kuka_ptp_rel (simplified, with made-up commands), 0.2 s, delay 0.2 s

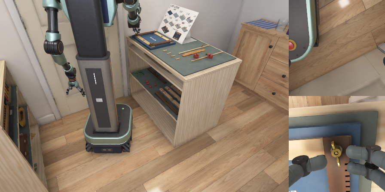R joints 39 2 63 1 -103 -30, 610 -251 863, -1 0 -100, 87 49 -1, 23, tips 0 -21 129, 12 19 131, -12 20 131. L joints -32 4 66 0 -35 -89, 80 286 488, 0 6 -100, 3 100 6, 126, tips 0 75 145, 12 -74 147, -12 -74 147. Torso joints 737. Base. Camera -1184 -337 1480, 78 0 -62, 1 -100 0

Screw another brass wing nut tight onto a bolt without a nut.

R: PTP_REL {A1 -0.08, A2 -0.02, A3 -0.75, A4 -0.01, A5 0.79, A6 -0.94}
R: GRIP(23.0)
